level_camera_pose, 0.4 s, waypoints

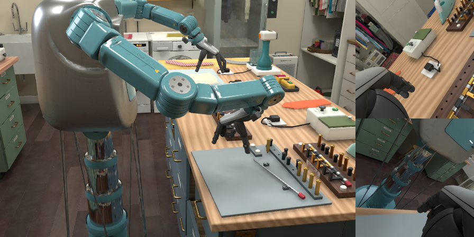R 163 505 1025, 0 100 0, -82 0 58, 71, tips 15 -12 123, 15 106 124, 6 43 74. L 145 410 1611, 0 100 0, -99 0 16, 96, tips 15 12 123, 21 -106 124, 4 -106 125. Base. Camera 632, 0 37 93, 100 0 0
R541626506500600500418500558071t500500500i500500500m500500500 L536603653500600500401500516096t500500500i500500500m500500500 B500500500

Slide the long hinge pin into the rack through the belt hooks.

R545627506500600500431500572047t500518499i500484501
